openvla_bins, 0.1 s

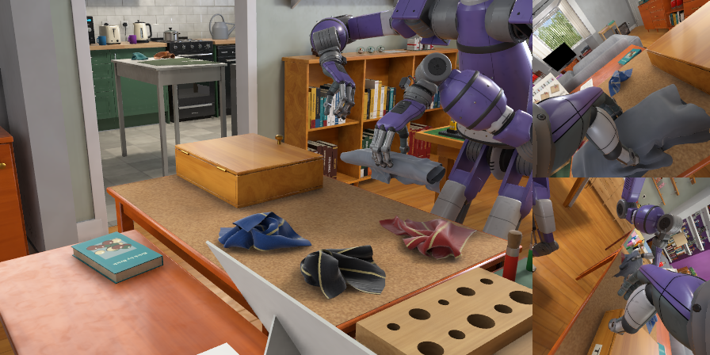R 193 -183 1490, -28 96 10, 56 24 -79, 47, tips 15 16 125, 21 78 126, 4 78 125, -13 79 121. L 284 -43 1227, 0 95 30, 85 -17 51, 60, tips 17 2 124, 21 -74 125, 4 -72 126, -13 -70 122. Base. Camera 1239, -1 -95 -30

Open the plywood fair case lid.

128 128 128 128 128 128 124 128 128 128 128 128 128 128 128 128 128 128 128 136 128 120 128 128 128 120 128 128 128 128 128 128 128 128 128 128 128 128 128 128 128
